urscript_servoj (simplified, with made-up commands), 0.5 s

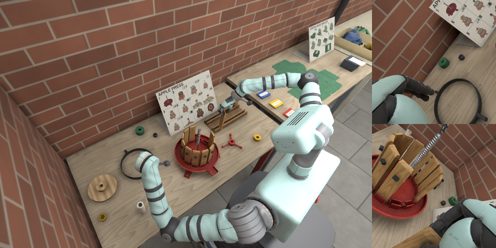R joints 104 81 -102 104 136 -43 -23, 515 -220 215, 1 1 -100, 48 87 2, 7, tips 13 28 104, 17 47 106, 4 48 105. L joints 42 39 12 110 97 -134 53, 524 318 242, 0 0 -100, -96 30 0, 81, tips 13 10 103, 18 -89 104, 3 -90 105. Torso joints 219. Base. Camera 79 527 1092, 46 -46 -76, -68 -73 3
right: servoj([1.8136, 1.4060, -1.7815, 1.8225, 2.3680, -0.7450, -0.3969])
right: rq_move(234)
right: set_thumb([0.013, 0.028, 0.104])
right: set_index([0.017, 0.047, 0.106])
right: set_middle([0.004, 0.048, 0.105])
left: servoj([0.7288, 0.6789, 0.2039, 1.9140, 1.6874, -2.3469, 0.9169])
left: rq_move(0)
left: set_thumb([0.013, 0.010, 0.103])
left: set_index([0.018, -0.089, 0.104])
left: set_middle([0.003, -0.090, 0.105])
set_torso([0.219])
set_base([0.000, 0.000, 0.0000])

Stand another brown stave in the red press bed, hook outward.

right: servoj([1.7487, 1.0693, -1.5578, 1.6252, 2.6037, -1.0620, -0.6566])
right: rq_move(255)
right: set_thumb([0.014, 0.040, 0.101])
right: set_index([0.017, 0.040, 0.103])
right: set_middle([0.004, 0.045, 0.104])
left: servoj([0.7280, 0.6778, 0.2040, 1.9147, 1.6868, -2.3468, 0.9165])
set_base([0.000, 0.000, -0.0002])
